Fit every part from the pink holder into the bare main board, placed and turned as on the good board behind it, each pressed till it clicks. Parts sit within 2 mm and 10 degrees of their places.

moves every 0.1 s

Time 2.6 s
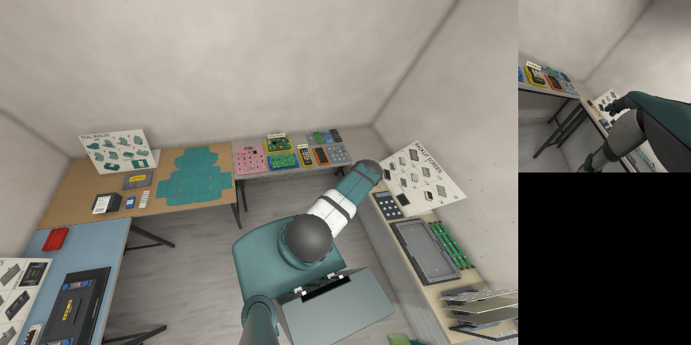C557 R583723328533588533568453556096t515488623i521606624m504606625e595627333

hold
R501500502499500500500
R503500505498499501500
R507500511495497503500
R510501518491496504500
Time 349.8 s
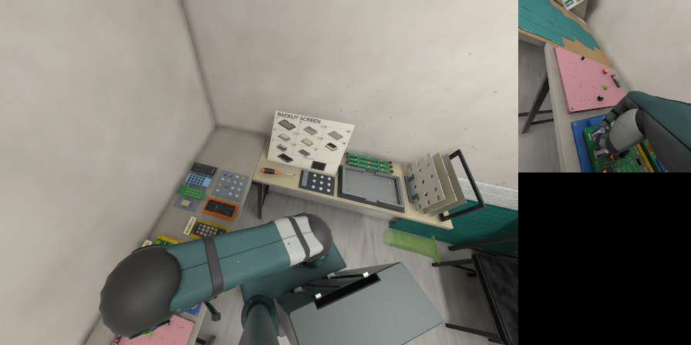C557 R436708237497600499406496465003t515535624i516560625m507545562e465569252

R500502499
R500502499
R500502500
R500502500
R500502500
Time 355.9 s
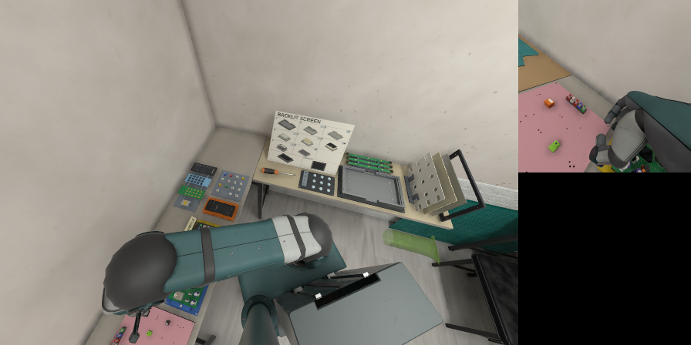C557 R391699230499596471401502510014t517526606i518566607m506544574e461572257

Rt500502500i500498500m499500500
Rt501509498i501493498m500500497
Rt500501500i500499500m500500501
Rt501505498i501495498m500500499 B492500496
Rt500498501i499504502m500500502 B479500488
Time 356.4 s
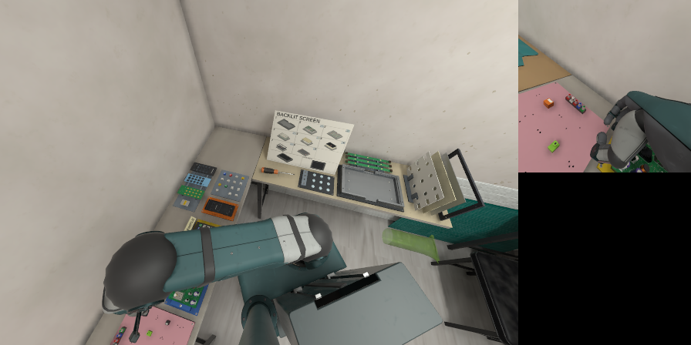C557 R391699230499596471401502510008t517530605i518563606m506543573e461572256

B464501480
R501499497 B452501474
R500499500t500498501 B444501471
B441502469
B442502468
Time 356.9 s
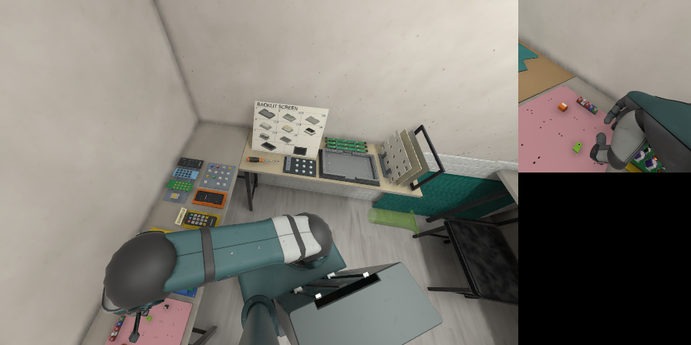C557 R391699231499596471401502510011t517528606i517566608m506543574e460572259

B447501472
B457501478
B471500484
R500500501 B486500492
hold
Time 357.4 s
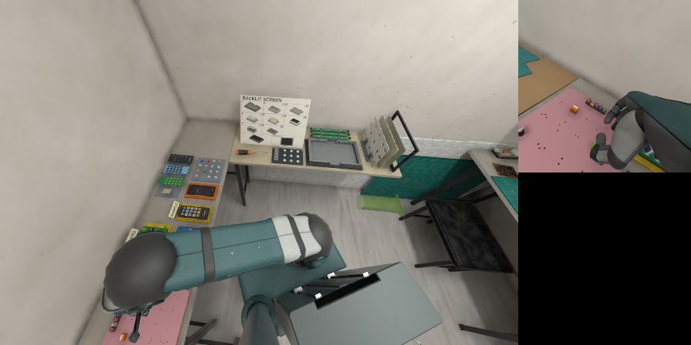C557 R391699231499596471401502510011t517528606i517566608m506543574e461572258

hold
R500500500
hold
hold
hold
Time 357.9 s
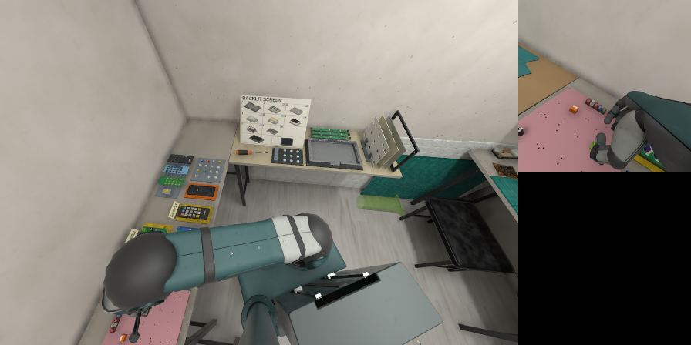C557 R391699230499596471401502510011t517528606i517566608m506543574e461572257

R500504503
R499510505
R499517504
R500521502500500500500
R500523501
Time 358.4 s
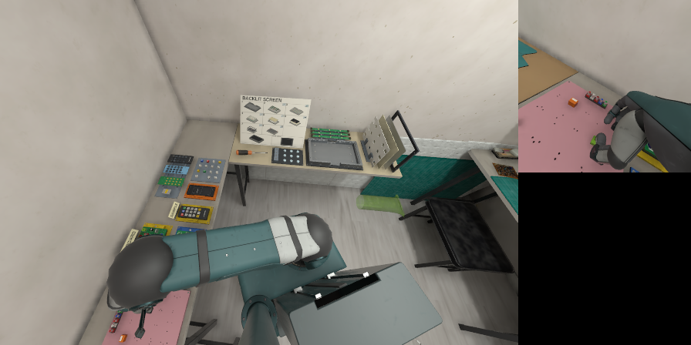C557 R391707232499596472401502511011t517528606i517566608m506543574e458577257

R500522501
R500519501
R500513500
R501507500
hold
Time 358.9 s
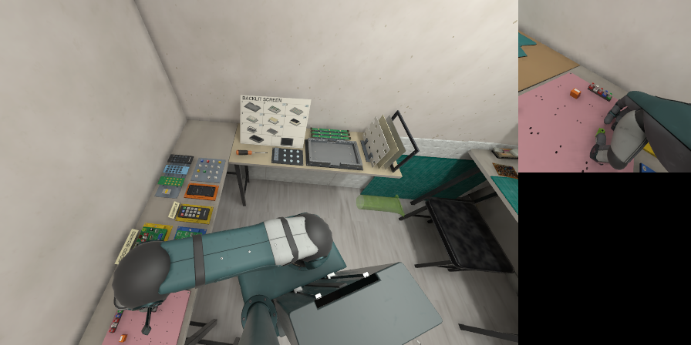C557 R391714232499596472401502511011t517528606i517566608m506543574e455584257

hold
hold
R500502501
R500506501
R500507500
R500506500
